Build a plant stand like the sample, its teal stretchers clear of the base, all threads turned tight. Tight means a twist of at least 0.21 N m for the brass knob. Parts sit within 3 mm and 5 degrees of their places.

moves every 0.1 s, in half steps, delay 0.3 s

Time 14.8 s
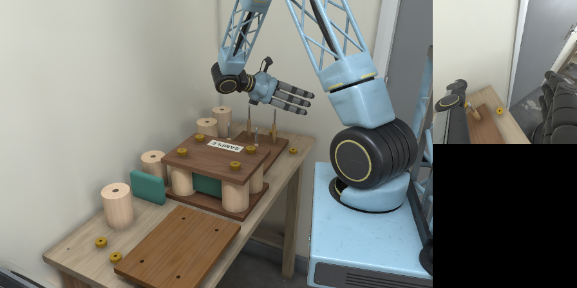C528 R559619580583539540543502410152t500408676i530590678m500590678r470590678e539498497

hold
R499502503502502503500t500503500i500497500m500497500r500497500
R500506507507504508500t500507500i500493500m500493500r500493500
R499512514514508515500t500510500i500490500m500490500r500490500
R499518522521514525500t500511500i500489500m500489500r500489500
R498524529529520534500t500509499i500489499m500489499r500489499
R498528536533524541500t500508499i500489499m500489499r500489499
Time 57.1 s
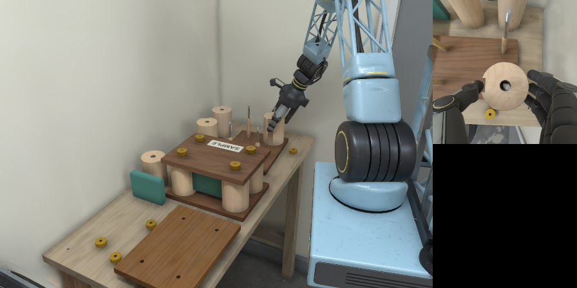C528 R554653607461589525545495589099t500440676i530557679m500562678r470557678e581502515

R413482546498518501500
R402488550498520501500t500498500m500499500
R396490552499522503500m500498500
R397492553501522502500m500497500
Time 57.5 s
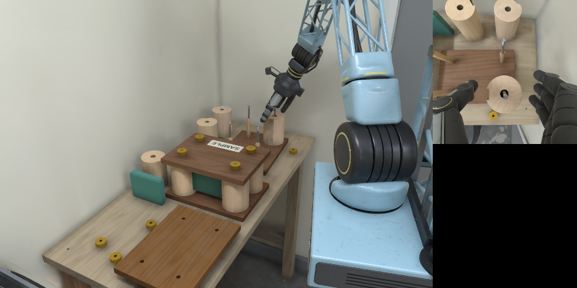C528 R542644613463589527553497585122t500429676i530569679m500574679r470569678e571500513

R398490555502522503500m500497500
R397490553502522503500
R405490548502520503500
R419492540502516503500
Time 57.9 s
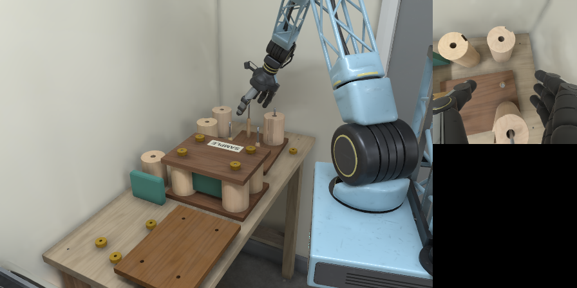C528 R520642623466588532566499575120t500428676i530570679m500571678r470569678e556505515

R444494531501512502500
R464496518501508502500
R484498509
hold
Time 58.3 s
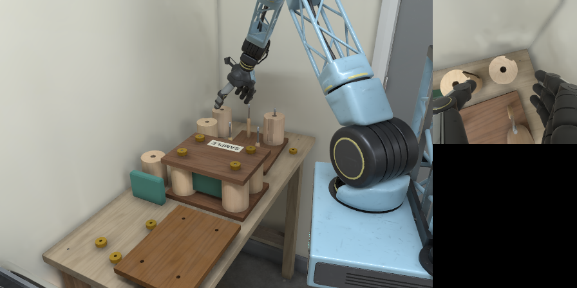C528 R504641632468588535574500567119t500428676i530570679m500570678r470569678e542511516

hold
hold
R498508501t500501500r500499500
R498518504t500505500i500497500m500496500r500496500
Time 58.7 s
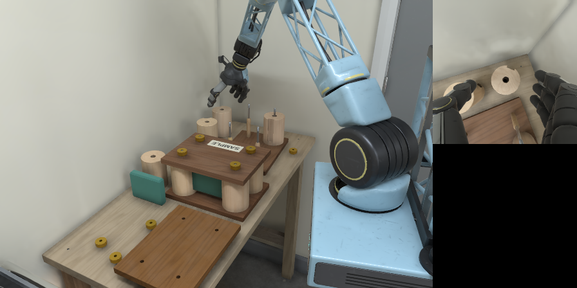C528 R502641633468588536575500566119t500428676i530570679m500570678r470569678e541511516

R495534507
R493546508i500497500r500496500
R492556510t500503500i500496500m500496500r500496500
R492558510m500496500r500496500
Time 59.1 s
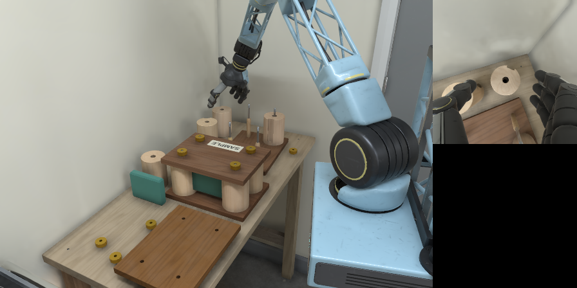C528 R501643634468587536575500566116t500429676i530569679m500569678r470568678e540513518

R492550510t500502500i500496500m500496500r500496500
R495542507t500503500i500496500m500496500r500496500
R496530505t500503500i500496500m500496500r500496500
R497518502t500504500i500496500m500496500r500496500
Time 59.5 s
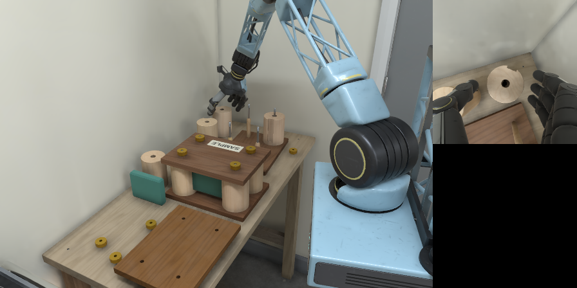C528 R500654635468588536575500566108t500433676i530565678m500564678r470563678e540520525

R498506501t500504500i500496500m500496500r500496500
R500502500t500504500i500496500m500496500r500495500
Rt500504500i500496500m500495500
Rt500504500i500496500m500495500r500495500
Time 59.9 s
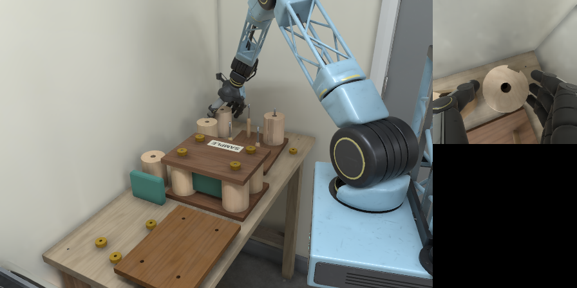C528 R499660637468587536575500566101t500436676i530560678m500560678r470559678e540523527

Rt500504500i500496500m500495500r500495500
Rt500504500i500496500m500495500r500495500
Rt500504500i500495500m500495500r500495500
Rt500504500m500495500r500495500
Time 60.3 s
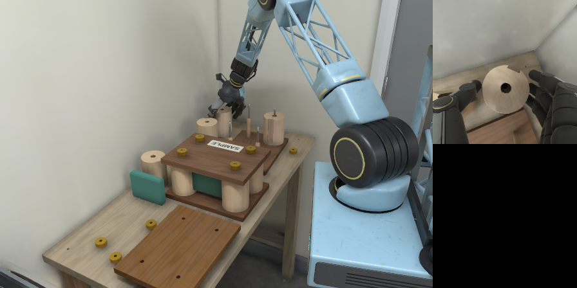C528 R499660637468587536575500566091t500440676i530555678m500554678r470553678e540523527

Rt500504500i500495500m500501500r500495500
Rt500505500i500495500m500501500r500495500
Rt500505500i500495500r500495500
Rt500505500i500495500r500495500
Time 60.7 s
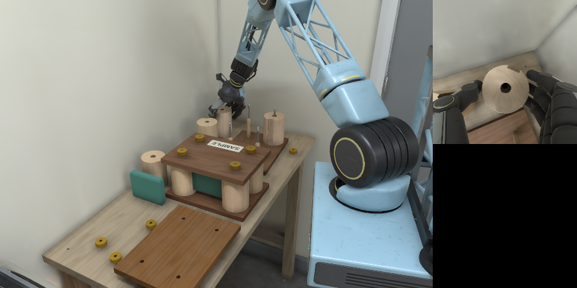C528 R499660637468587536575500566084t500444676i530551678m500552678r470548678e540523527

Rt500501500i500495500r500500499
Ri500495500
R500498500t500499500i500495500
Rt500501500i500499500
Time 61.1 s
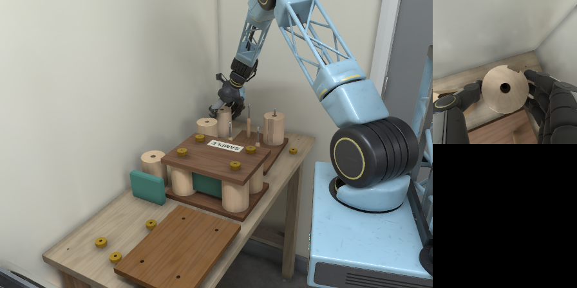C528 R499660637468587536575500566082t500447676i530545678m500553678r470545678e540523527

R500500500t500512499i500495499m500494500r500494500
Rt500523497i500490498m500489499r500489499
Rt500531494i500485497m500484498r500484498
hold
Rt500530494i500483497m500484498r500483498
hold
R502492499
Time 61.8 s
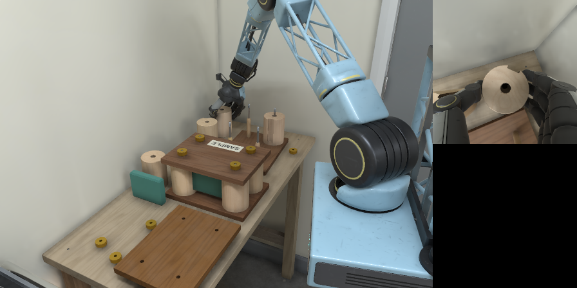C528 R499660637468588536575500566077t500450676i530542678m500551678r470544678e540523527

R501482497i500484497
R502460492500502500500
R504440484497506499500
R510418466495510499500
R517408450489516497500
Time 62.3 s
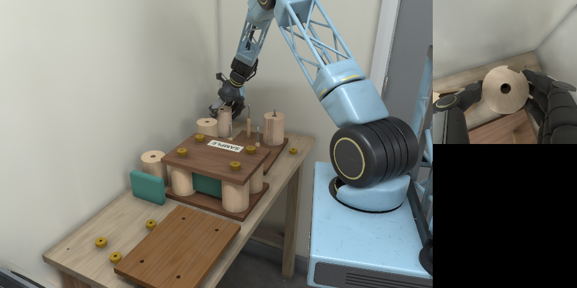C528 R499658636468588536575500566077t500450676i530542678m500551678r470544678e539521525

R524404430486522496500
R529406416485528495500
R533414406487530494500
R535420405489530493500
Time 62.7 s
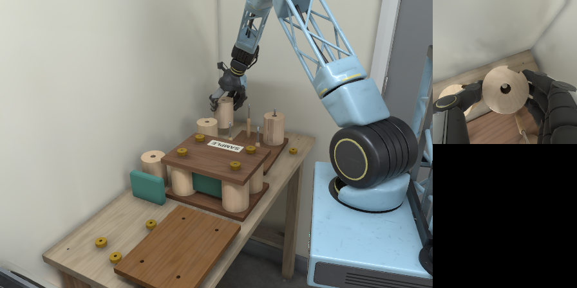C528 R502640627473590534582503557077t500450676i530542678m500551678r470544678e535509511

R535432410492530491500e494446402
R536442414495528491500e498454406
R535452417498526492500e500460409
R531460419499526494500
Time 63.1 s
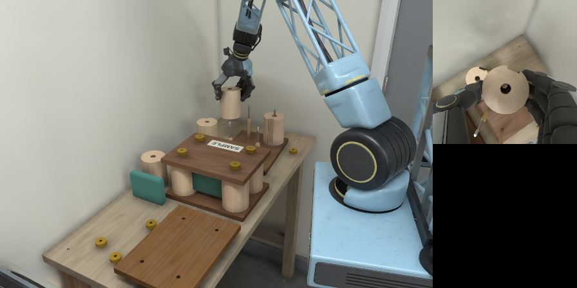C528 R509626610482593532591504541077t500450676i530542678m500551678r470544678e533496490

R531466422501526495500e514464418
R534474423504524495500e533462425
R535482422507524496500e549462430
R534488420510524497500e555466431
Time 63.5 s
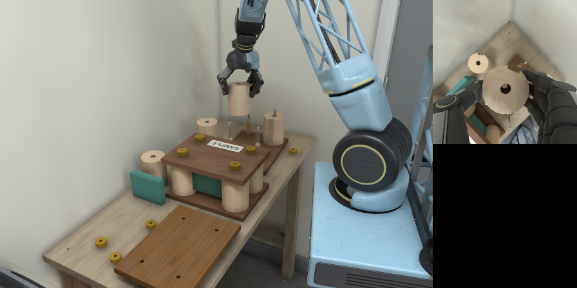C528 R516617594491594534597501523077t500450676i530542678m500551678r470544678e535488472

R534492423511522498500e554470434
R530500429512520500500e548476444
R527506435510518501500e543482454
R523510445510516501500e533488462
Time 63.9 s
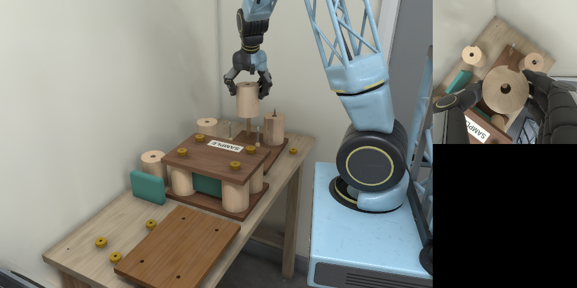C528 R523613578499592540600498506077t500450676i530542678m500551678r470544678e546481458

R519510457507512500500e519492468
R511508471505508501500e504496479
Re500500488
R501500497
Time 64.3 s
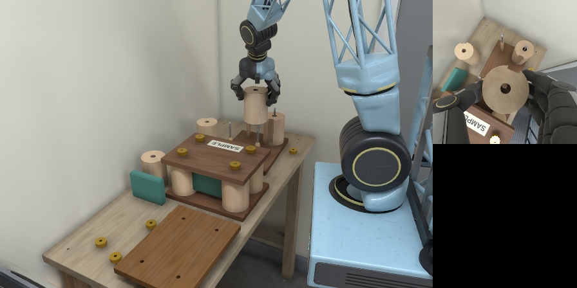C528 R529615566503588547600500494077t500450676i530542678m500551678r470544678e553478449

hold
R500498500
R500500500499500498500
R498504501497498499500
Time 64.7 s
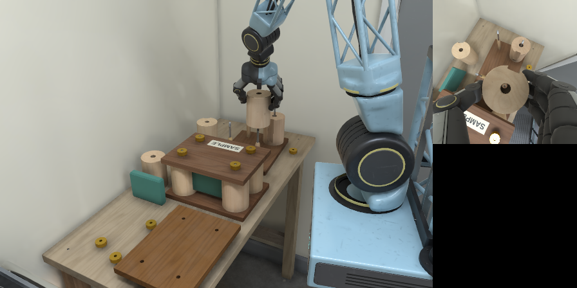C528 R530616563503587548600501492077t500450676i530542678m500551678r470544678e553478448

R499510503496498500500
R499516503496500500500
R501520502496500500500
R498518501
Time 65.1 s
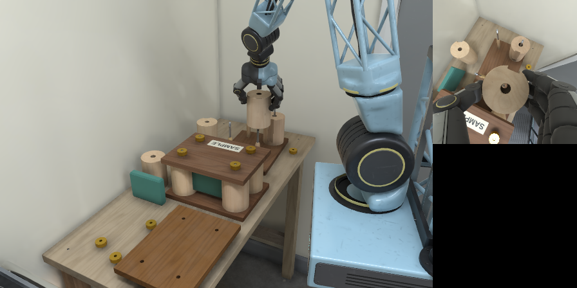C528 R530617564503588547600500492077t500450676i530542678m500551678r470544678e552478449

R500510500
hold
hold
R502498499
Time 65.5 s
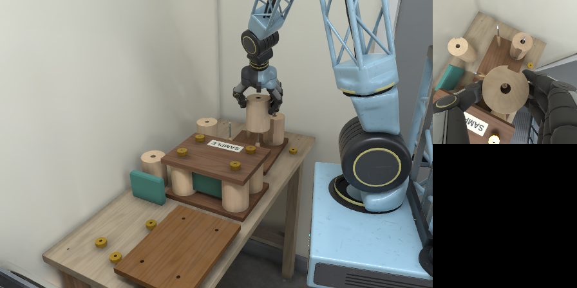C528 R530621564503589545600500492077t500450676i530542678m500551678r470544678e549479452

hold
hold
R500512500
R500528500
R500548500
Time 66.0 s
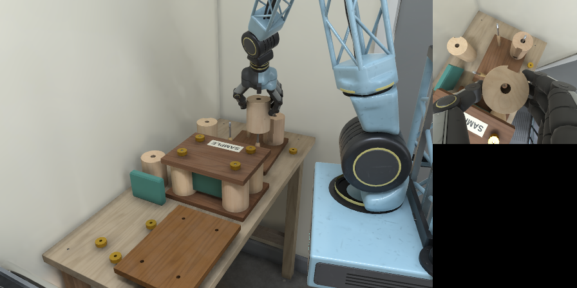C528 R530621564503589545600500492077t500450676i530542678m500551678r470544678e550479452

R499558498
R500556500
R500542500
R502526499
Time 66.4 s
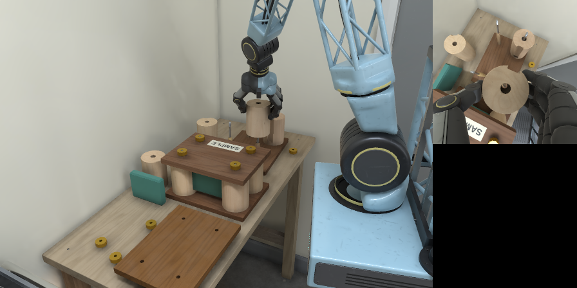C528 R530628564503589545600500492077t500450676i530542678m500551678r470544678e542482457

R501516497
R499508498
hold
hold
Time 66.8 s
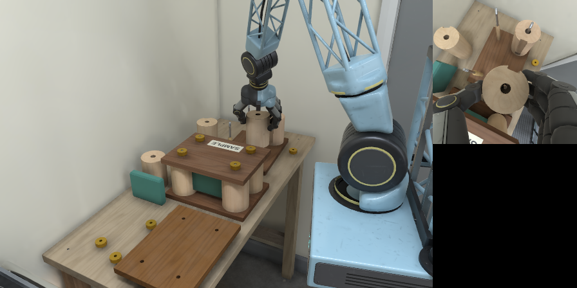C528 R530636564504589545600500492077t500450676i530542678m500551678r470544678e537484461

hold
R500514500
R502534499
R502558499
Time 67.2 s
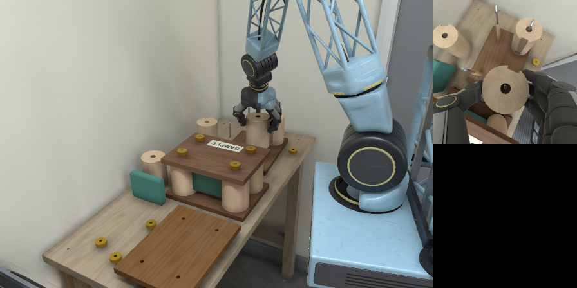C528 R530637564503589545600500492077t500450676i530542678m500551678r470544678e537485462

R502570499r500483497
R502566499
R500552500
R500532500
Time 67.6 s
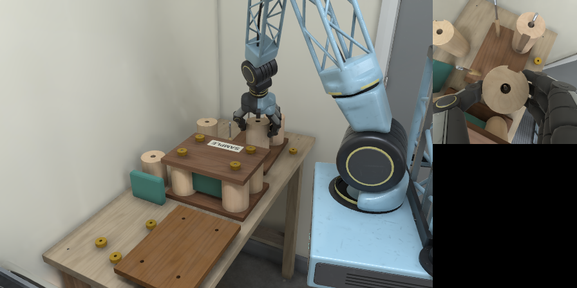C528 R530646564503589545600500492077t500450676i530542678m500551678r470544678e531489469

R500516500
hold
R502500499
hold
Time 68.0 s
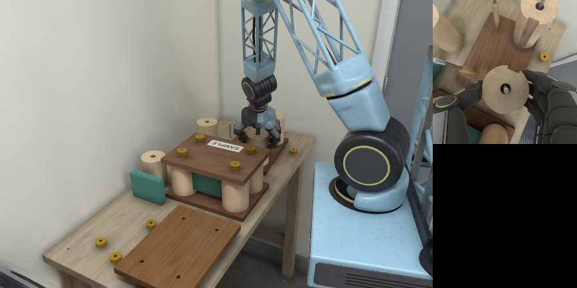C528 R530655564503589545600500492077t500450676i530542678m500551678r470544678e526493476

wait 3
R500500500t500515498i500492499m500492499r500491498
R500498500t500501500i500499500m500499500r500499500
Rt500499500i500501500m500501500r500501500
hold
Rt500499500i500501500m500501500r500501500
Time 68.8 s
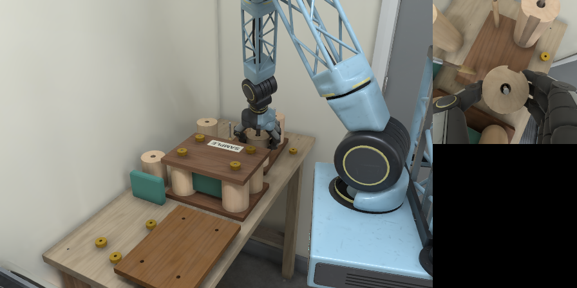C528 R530656564503589545600500492079t500449676i530542678m500551678r470544678e526493476

Ri500501500m500501500r500501500
R499492498t500496500i500505500m500505500r500505500
R500484496t500491500i500514500m500509500r500513500
R498466489t500489500i500517500m500511500r500515500
R497448488500498500500t500488500i500516500m500511500r500514500
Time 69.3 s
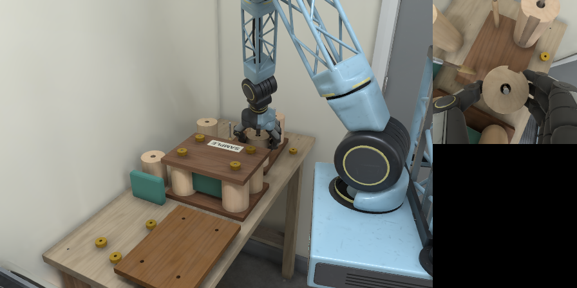C528 R530655564503589545600500492083t500447676i530545678m500554678r470547678e527493475

R494430494497494495500t500489500i500512500m500511500r500511500
R490422506493486488500t500489500i500511500m500511500r500510500e542468452
R479424531486474480500t500493500m500507500e544476481
R474430550480462477500m500503500e542488513
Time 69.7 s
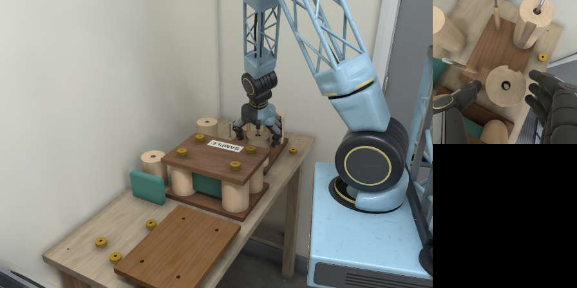C528 R530647562503589545600500493105t500436676i530561678m500565678r470561678e532488466

R467448559477456481500m500499500e527500535
R463464556478456485500m500498500e512508544
R465476551479456492500m500497500e502514552
R464486549482458497500e509514555
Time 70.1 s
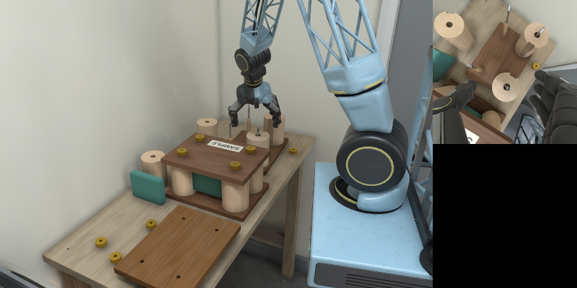C528 R524631570507593535597486519121t500429676i530570679m500573678r470569678e540485467

R466494545482458501500
R465498543483458503500
R462502543486456508500
R458506543488454512500
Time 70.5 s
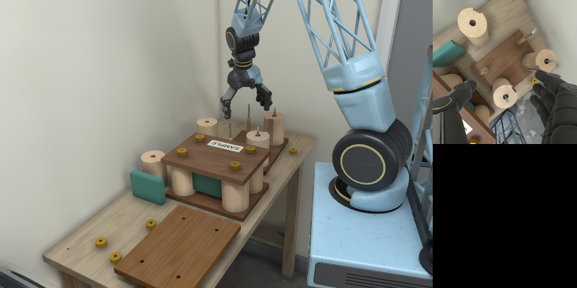C528 R517628579503597524586486549119t500428676i530570678m500570678r470569678e541488478

R457510546488452516500
R456516547491448519500
R454520548495446524500
R454524548499446526500
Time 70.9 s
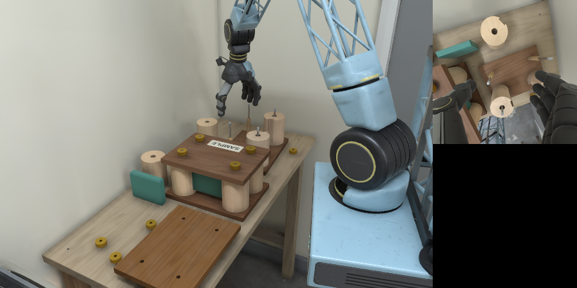C528 R509629587493599515569494572118t500428676i530570678m500570678r470569678e545492491

R452528549504446530500
R453534551506446531500
R456536547511450531500
R460536539513456530500
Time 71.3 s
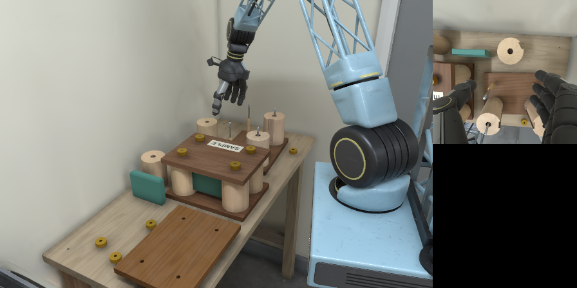C528 R498633598472596504532506594118t500428676i530570678m500570678r470569678e552500508

R472528528511470523500
R485518518506482515500
hold
R497504499502498503500
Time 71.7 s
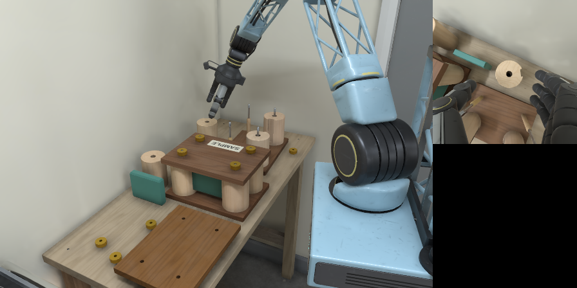C528 R490639605456590499503502600118t500428676i530570678m500570678r470569678e562510522

hold
hold
R498508501t500502500i500499500m500498500r500498500
R496520500t500505500i500496500m500496500r500496500
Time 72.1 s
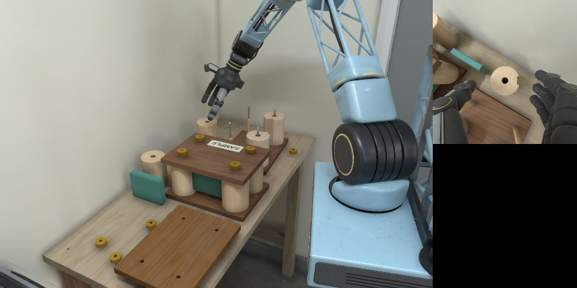C528 R489641607452587499497500600118t500428676i530570678m500570678r470569678e564512524

R493536500
R490546499i500496500m500496500r500495500
R487554498i500496500m500496500r500495500
R486556499t500502500i500496500m500496500
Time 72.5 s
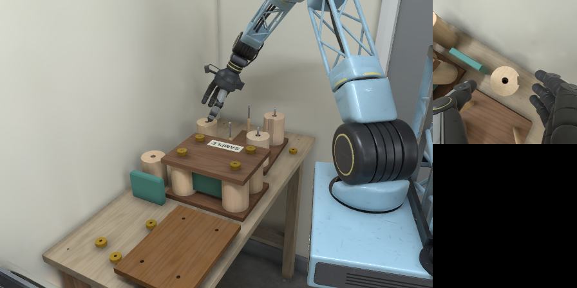C528 R488643607451587499497500600114t500430676i530568678m500568678r470567678e563514526

R487552498t500502500i500496500m500496500r500495500
R490544499t500503500i500496500m500496500r500495500
R493530500t500504500i500496500m500495500r500495500
R495518499t500504500i500496500m500495500r500495500
